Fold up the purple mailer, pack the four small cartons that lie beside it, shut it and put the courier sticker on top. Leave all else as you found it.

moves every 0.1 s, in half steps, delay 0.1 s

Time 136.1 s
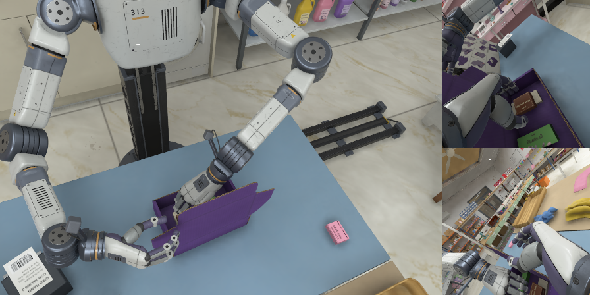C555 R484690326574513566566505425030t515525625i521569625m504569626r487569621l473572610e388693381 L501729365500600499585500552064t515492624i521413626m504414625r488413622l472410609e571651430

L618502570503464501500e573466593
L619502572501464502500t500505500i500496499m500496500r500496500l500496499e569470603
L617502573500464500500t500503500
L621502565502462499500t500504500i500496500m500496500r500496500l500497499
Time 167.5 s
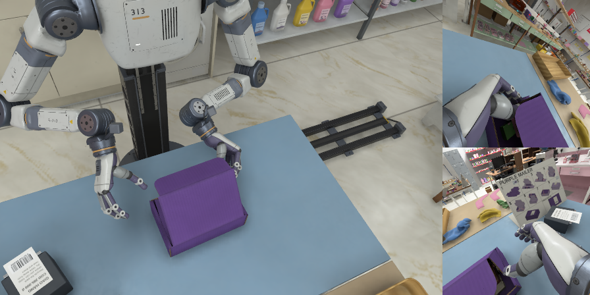C555 R459711354568569475461506408078t515501625i521593626m504593625r487594622l473592608e362704418 L524726384507537407405474482001t514463624i521449626m504446626r488451621l473451609e544718488

R541458479507450544500 L497504499500500500500
R546464486507450544500
R559474498507452542500
R574486516505452543500 L500504500501502502500
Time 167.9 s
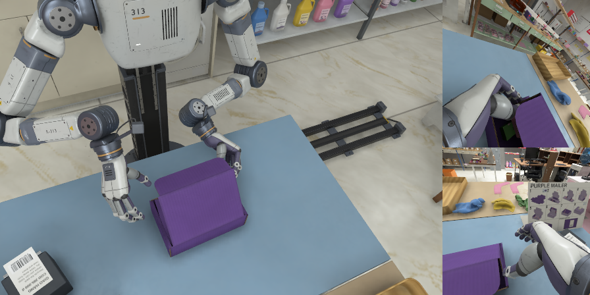C555 R467704351548588499493503400079t515500625i521593626m504594625r487594622l473595607e369696395 L524726384508536407405474482001t514463624i521449626m504446625r488451621l473451609e544718488

R584500532504454541500
R589506541506454540500
R589510542505456538500e618480449 Lt504488496i499505498
R592512544505458538500e621476457
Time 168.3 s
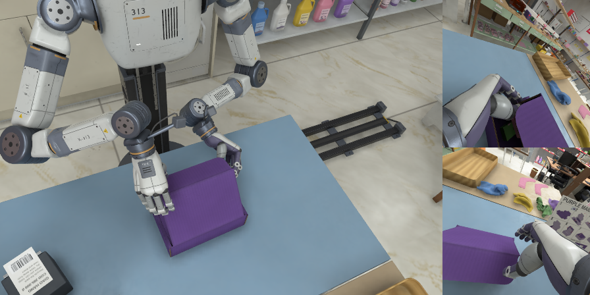C555 R483704358518597514524509403079t515500625i521593626m504594625r487594622l473595607e390693380 L525726384507536407405474482001t514463624i521449626m504446625r488451621l473451609e544718488

R581516541504462535500t500499500r500498500l500499500
R561524534502472525500t501504500i500498500m500498500
R535534526501482515500t500503500i500496500m500496500r500496500l499498501
R512540515502492506500
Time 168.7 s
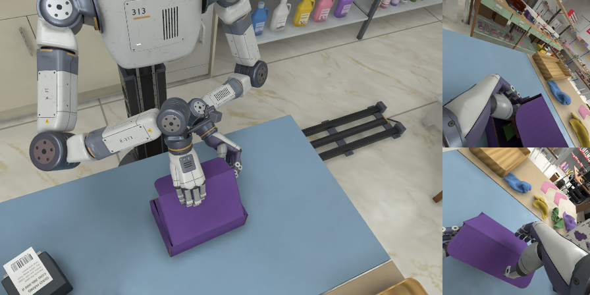C555 R497708366493598517543519412076t515502625i521592626m504593625r487593622l474591608e412689374 L525726384507536407405474482001t515463624i521449625m504446625r488451621l473451609e544718488

R500534506t500499500i499500500m500499500 Lt502492498i500502499m500504498
R496520501t500504500i500498500m500499500 Lt500499500i500501500m500501500
Rt500498500i500501500 Lt500502500i500498500m500498500r500498500l500498500
Rt500502500i500498500m500499500r500495500l500495501 Lt500504500i500495500m500496500r500496500l500496500
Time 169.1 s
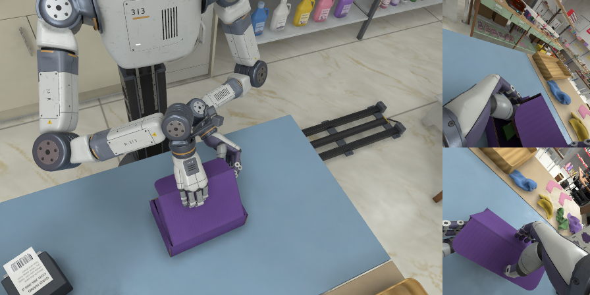C555 R497714368491598518545520413072t515503625i521590626m504590625r487590622l472592608e413691376 L524726384507536407405474482002t515464625i521448626m504446626r488451621l473451609e544718488

Rt500505500i500498500m500498500 Lt500508500i500490500m500492500r500487501l500492500
Ri500497500r500496500 Li500486500m500490500r500491500l499483500
R500500500t500505500i500497500m500498500r500497500l500499500 Lt500503500i500491500m501490500r500492500l499486500
Rt500498500i500502500m500501500r500505500l500505499 Li500497500m500496500r500494500
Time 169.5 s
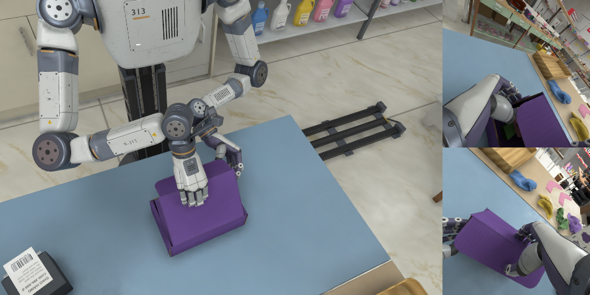C555 R497714368491598518545520413068t515506625i521588626m504589625r487585622l472587609e413691376 L524727384507537407405474483020t514472625i521436626m504436625r488441621l472437610e544718488

Lm500501500
Rt500497499m500502500 Lm500502500
Rm500501500 L498498507
Rt500501500m500499500r500494500l500495501 L495496523
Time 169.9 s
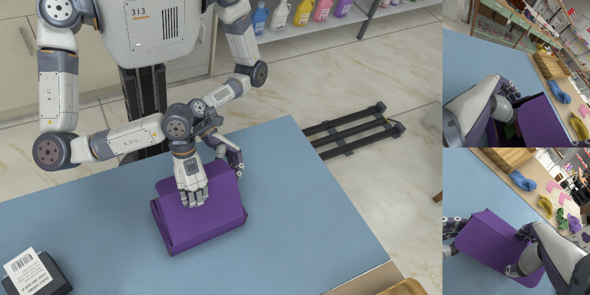C555 R497714368491598518545520413072t515504624i521590626m504590625r487590622l472592608e413691376 L524726384507537407405474483021t515471625i521435626m504435626r488435621l472432609e544718488

Rt500506501i500497500m500497500r500494500 L493494539
Rt500505501i500498500m500498500 L490492550
Rt500503500i500498500m500498500r500498500l500498500 L497490552t500502500i500498500m500498500r500497500l500498500
Rt500500499 L519486548
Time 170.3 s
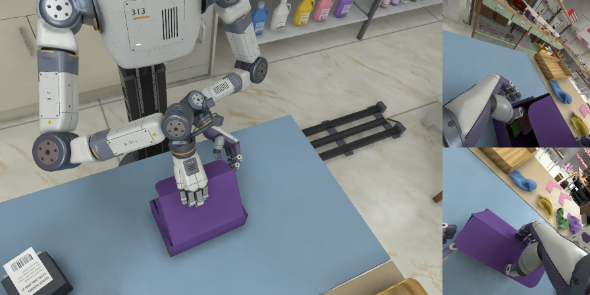C555 R498713368491598518545520413068t515506625i521589626m504589625r487585622l472587609e413691376 L523725392507537407405473483021t515471625i521435626m504435626r488435621l472432609e545717493

Rt500499500i500499500 L543482542t500505500i500495500m500496500r500495500l500496500e546474541
L558480537e558466539
Rt500499500 L555484529
Rm500499500 L531490516m500499500l500499500
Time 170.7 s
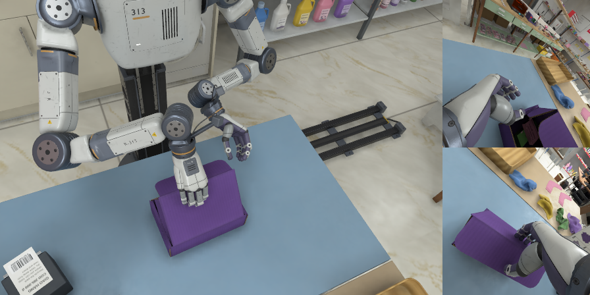C555 R498714368491598518545520413069t515505625i521589625m504589625r487584622l473585609e413691376 L531722400507537407405474483030t514476625i521430626m504431626r488430621l472428609e552713501

Rt500499500 L510496505
Ri500501500 L500500500
hold
hold
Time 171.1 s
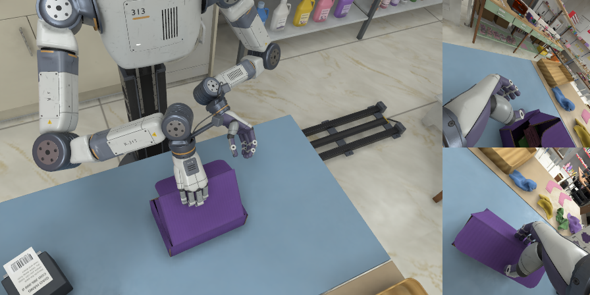C555 R498714368491598518545520413070t515504625i521590625m504589625r487584622l473585609e413691376 L534721402507537407405474483031t514476625i521430626m504430626r488429621l472428609e556710504

hold
Rt500501500i500499500
L501500502
Rt500502500
Rt500501500
hold
Rt501500500
hold
R496504499490500495500t501506500i500496500m500497500 L520494495509508484500
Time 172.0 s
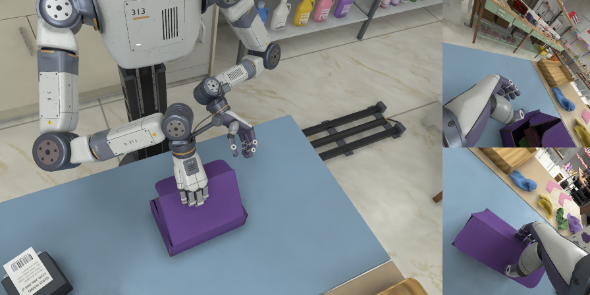C555 R498714368491598518545520413070t515505625i521590625m504589625r487584622l473585609e413691376 L534721402507537407405474483031t514476625i521430626m504430626r488429621l472428609e556710505

R492508496478502491500 L543488489521516465500
R490514497472502487500t500507500i500496500m500497500r500498500l500499500 L558482484527522452500
R495516498469502484500t499506500i500496500m500496500r500497500l500497500 L560482483529522449500
R496516501469500484500t499506500i500496500m500496500r500496500l500497500 L559484481529522449500
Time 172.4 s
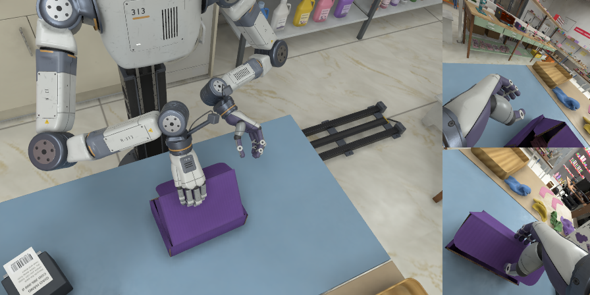C555 R497714367496600508545509411064t516508625i521586625m504586625r487584622l473585609e409693377 L539720401506544410401490488031t514476625i521430626m504430626r488429621l472428609e563706503

R497516503467500484500t499506500i500496500m500496500r500496500l500497500 L559484481529524449500
R499516503467500484500t499506500i500495500m500496500r500496500l500497500e469512513 L558484484529524449500e557442494
R498518501469500484500i500495500m500495500r500496500l500496500e471510515 L558482484528522448500e554440496
R499520503469500484500t499505499i500495499m500496499r500495500l500496500e470514517 L553484483529524449500
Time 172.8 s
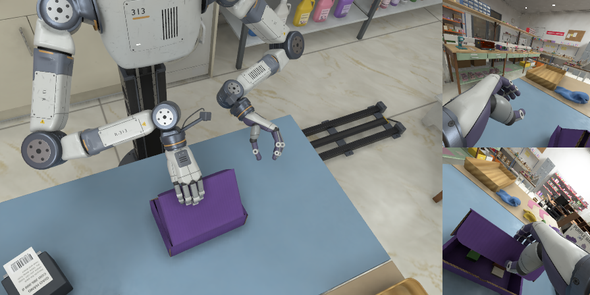C555 R497717366508598483544481412052t516515625i521581625m504582625r487579622l473581609e402696380 L553716397512560421405530509031t514476625i521430626m504430626r488429621l472428609e575695502

R497522503467500484500t500505499i500495499m500496499r500495500l500496500 L549486483527528452500
R495524510472500487500t500505500i500496500m500496500r500498499l500496500 L540488486527534456500
R493528515480500490500t500504500r500498499 L529490487526540459500
R492530518485500493500t500504500i500497500m500497500l500497500 L516492490524544466500
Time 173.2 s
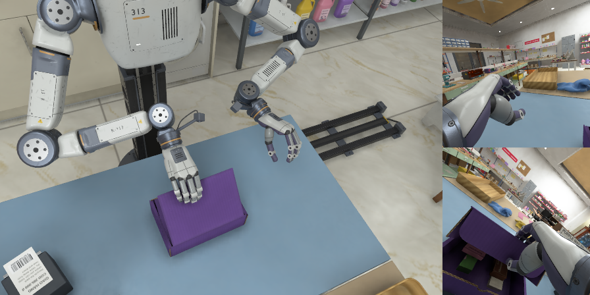C555 R497720366517592464541460418044t516519624i521577625m504577625r487575622l473576609e397699384 L562714395519568429422554531031t514476625i521430626m504430626r488429621l472428609e584683503

R490532519487500492500t500505500i500496500m500496500r500499500l500497500 L507492491523548470500m500499500l500499500
R491534516487500492500 L501492491525550474500
R491536516487500492500t500506499 L497494491523552475500
R493526511490500495500t500504499 L490494491522554479500
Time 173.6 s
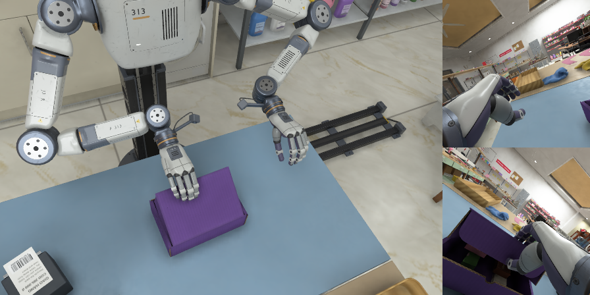C555 R495726370524585453538447424042t516519625i521576625m504576626r487575621l473572609e393702388 L565713393515577438455561565031t514476625i521430626m504429626r488429621l472427609e590669507

Rt500502499i500498499m500497499 L487496492523554481500
R500506500t500501500i500498500 L487496492519544487500e513452495
Rt500501500i500499500m500498499 L490498495512530492500e512458487
Rt500501500 L492498496509520495500e513454478
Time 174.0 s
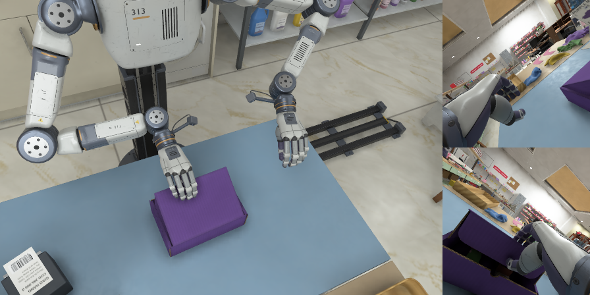C555 R494728372526582449537443427043t516519624i521576625m504576625r487575621l473572609e392703390 L563712392505584447490554584032t514476625i521430626m504429626r488429621l472427609e593658508

Rt500501500m500498500 L493500498508516497500e512454474
L492498496508516497500
Rt500501500 L493500498509518495500
Rt500501500i500499500 L492500496509520495500
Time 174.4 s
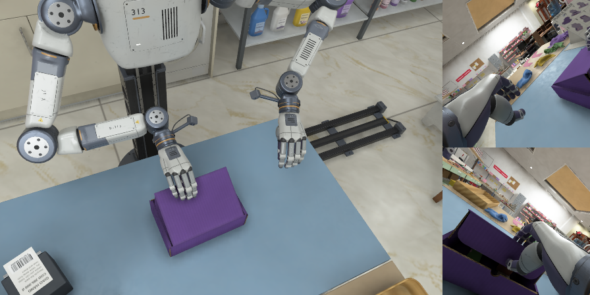C555 R494728372526582449537443426044t516517624i521576625m504576626r487575621l473572609e392704390 L561712391502587451503549587032t514476625i521430626m504429626r488429621l472427609e596650504

L492498494511522494500
Rt500501500 L488500496513526493500
L490498495513528493500
L488500496514532493500
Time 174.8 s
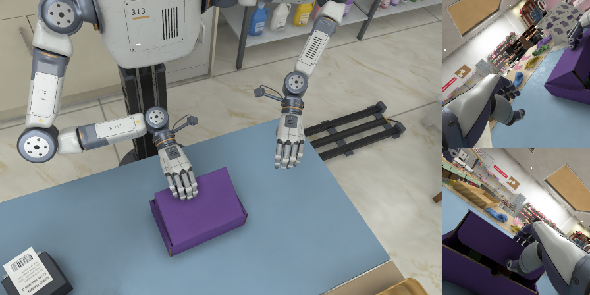C555 R494728372525582449537443426045t516517624i521577626m504576626r487575621l473572609e392704390 L559712391499590456516543589032t514476625i521430626m504429626r488429621l472427609e597639497

L481500494519542489500
L480500490519546489500
L483498493516538492500e491454446
L489500498513526493500e493478469
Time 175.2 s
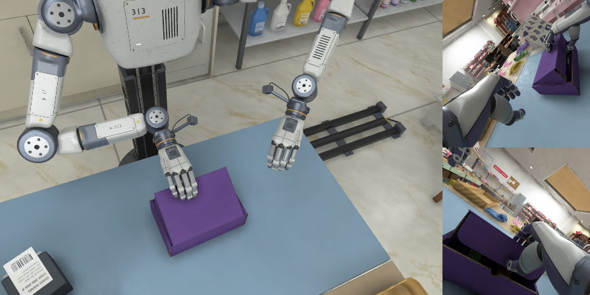C555 R494728372525582449537443426045t516517624i521577626m504576626r487575621l473572609e392704390 L556712390495594468542532585032t514476625i521430626m504429626r488429621l472427609e596626486

Re502498495 L491500499511520494500e496492478
L490500497511520494500e498500482
L489498493511522494500
L483500493514534493500e497510469
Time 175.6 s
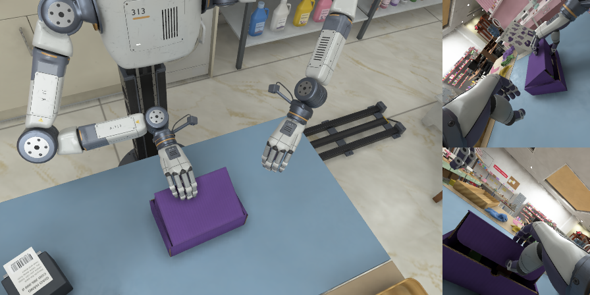C555 R494729372525582449537443426045t516516625i521576626m504576626r487574621l473572609e392703390 L553712390494597478560521577032t514476625i521430626m504429626r488429621l472427609e595623481

L476500492520546491500e497522456
L473500490525554487500e492528443
L474502492525552487500e489530440
L481500494516536492500e492522458
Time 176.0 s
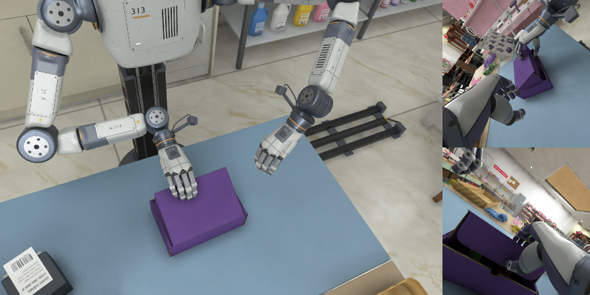C555 R494729372525582449537443426045t516516625i521576626m504576626r487574621l473572609e392703390 L549712389497600492581507558032t514476625i521430626m504429626r488429621l472427609e595627472

L490498497508516497500e497512480
hold
hold
hold
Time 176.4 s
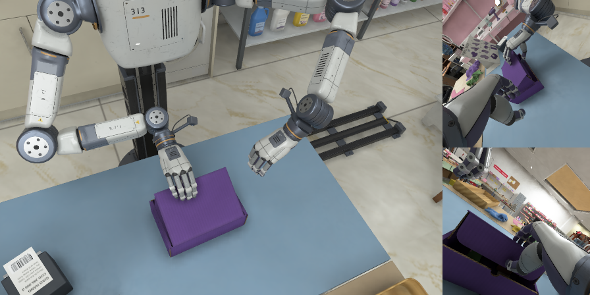C555 R494729372525582449537443426045t516516625i521576626m504576626r487574621l473572609e392702390 L547712389500600500590500544032t514476625i521430626m504429626r488429621l472427609e594630466

hold
R499510503506500504500
R496518506513500508500t501507499i500497499
R494522508523500511500t501510499
